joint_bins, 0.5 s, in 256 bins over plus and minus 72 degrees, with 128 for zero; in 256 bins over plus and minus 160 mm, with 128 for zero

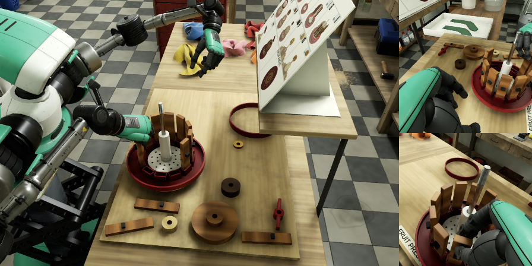R joints 133 63 -91 134 100 -58 60, 396 -42 173, -17 37 -92, 91 41 0, 7, tips 15 33 124, 23 55 126, 6 56 125, -10 43 56, -22 42 51. L joints 123 51 -89 63 143 -96 -19, 540 235 240, -48 -34 -81, -57 82 0, 28, tips 15 -17 124, 15 -77 126, 6 -43 74, -10 -40 66, -22 -39 60. Torso joints 153. Base. Camera 652 -749 826, -8 75 -66, 99 10 -1

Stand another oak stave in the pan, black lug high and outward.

126 129 127 130 125 130 129 0 128 128 128 128 128 128 128 128 128 128 128 128 128 128 128 128 128 128 128 128 128 128 74 128 128 128 128 128 128 128 128 128 128 128 128 128 128 128 128 128 128 128
